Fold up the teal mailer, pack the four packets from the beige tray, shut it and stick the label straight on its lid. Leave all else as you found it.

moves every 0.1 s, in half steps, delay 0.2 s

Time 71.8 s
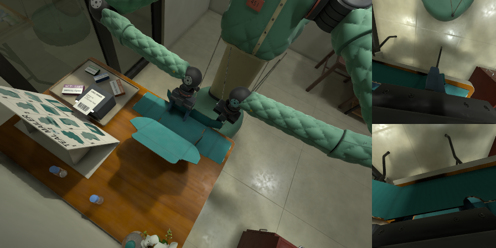C563 R512702364478591465585500447080e425636458 L562699354485599501584514447000e669607288

R500518500 L425496460513502500500e454498494
L417498498519502505500e444512496
L422498533525500510500
L435498561528500513500
L449496572528502513500
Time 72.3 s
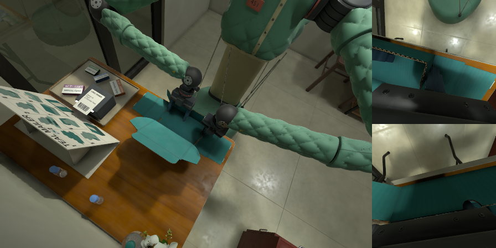C563 R512702364478591465585500447080e425636458 L546700344483597515583522449000e665605287

L474498551517502508500
L490498512502500504500
L478500464475496508500e483488496
L461492430453492514500e469474493
L471456441462494508500e475460493
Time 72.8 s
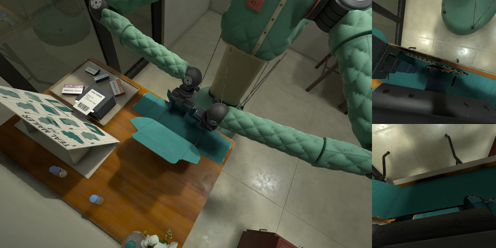C563 R512702364478591465585500447080e425636458 L536700353476593527581534452000e659613288

L494418467481498498500e490442490
L524398489487498487500e496426489
L555408506489498478500e499426492
L585450525500500469500e509448495
L601496538512502463500e517482498
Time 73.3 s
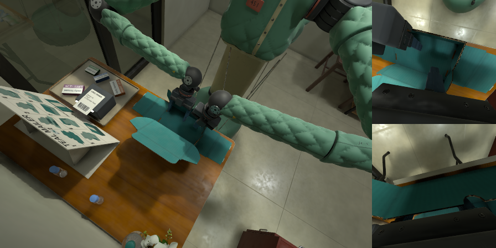C563 R512702364478591465585500447080e425636458 L533686343475597504582523447000e655600286

L570528528513502474500e510508500
L525538507
L497532487
L486522476
L481516472501500498500
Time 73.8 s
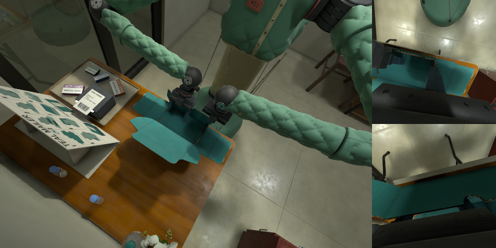C563 R512702364478591465585500447080e425637458 L549685348496600508584508447000e657595285

L484510469
L497488459496500499500
L518464453
L546468452496500499500e554472503
L570492451496500499500e575482506
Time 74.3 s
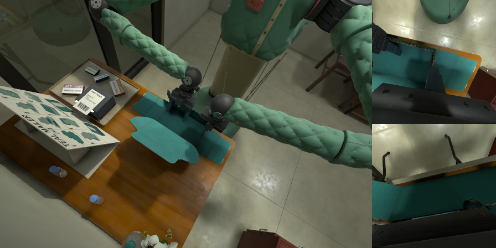C563 R512702364478591465585500447080e425636458 L547685339497600507585506447000e657595286

L580506449496500499500e588490509
L581512447494500498500e582496513
L578518448e580502516
L575528452497500497500e574504516
L573536454494500498500
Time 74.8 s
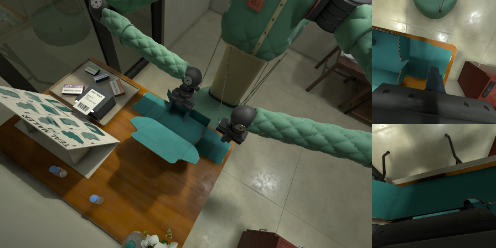C563 R512702364478591465585500447080e425636458 L565685326499600503584503447000e678590288

L567538459494500498500
L542524477
L516508493
L500498500
hold
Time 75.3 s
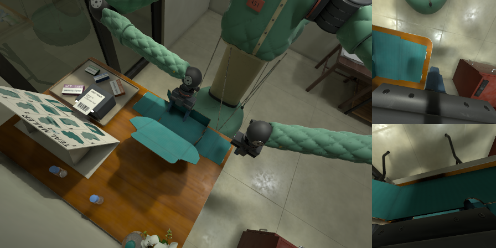C563 R512702364478591465585500447080e425636459 L581693316500600501585501447000e695592292

L496502502
L485524506
L474546510498502499500
L478544511e453520488
L489528507e475510493
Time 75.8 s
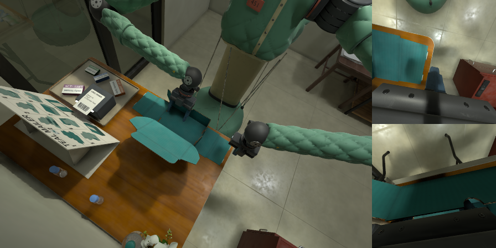C563 R512702364478591465585500447080e425636458 L579695316500600500585500447000e694593292

L497516503
L499512504
L490504510
L482500513
L486498511
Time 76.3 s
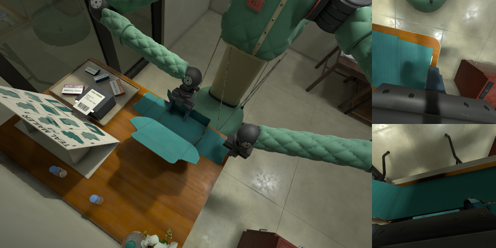C563 R512702364478591465585500447080e425636458 L576703318501600500584499446000e688597290

L488496508
L491492508
L490486510
L488480508
L487474510
